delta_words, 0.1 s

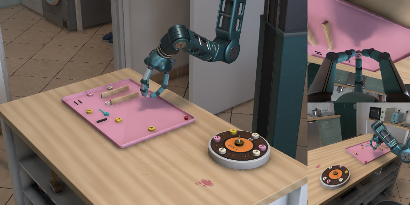R -35 790 1656, -35 92 -20, 39 -5 -92, 18, tips 0 -18 152, 15 9 152, -15 9 152. Base. Camera 860, -1 45 89, 100 2 0

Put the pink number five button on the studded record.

R right 4 up 21 near 9 tipnear 16 cw 17 tipleft 6 close 15t500503499i498499499m503498499
